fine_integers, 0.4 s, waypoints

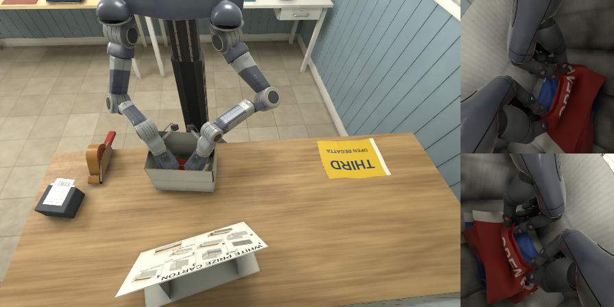R 485 -2 855, -10 -2 -99, 76 64 -9, 1, tips 16 38 126, 22 54 127, 5 54 127, -13 47 121, -28 49 109. L 484 87 854, -10 2 -99, -76 64 9, 1, tips 16 -35 125, 23 -52 126, 3 -50 126, -13 -47 122, -28 -49 109. Base. Camera 957 230 1745, -54 1 -84, -2 100 3
48511,-156,85470,-12932,-27688,938,67,1576,3802,12598,2213,5358,12661,451,5380,12698,-1271,4683,12141,-2789,4882,10919,48446,8715,85376,12930,-27677,-888,98,1647,-3521,12522,2274,-5220,12628,315,-5018,12643,-1288,-4666,12182,-2753,-4895,10898,0,0,0

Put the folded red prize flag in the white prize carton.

48755,-172,85454,-12988,-27834,792,0,1634,5794,11886,2042,4201,12275,452,4578,12296,-1270,4722,12165,-2765,4957,10918,48683,8796,85367,13005,-27831,-813,0,1639,-5413,11863,1964,-4004,12158,409,-4507,12393,-1285,-4744,12176,-2705,-4886,10872,4,10,1
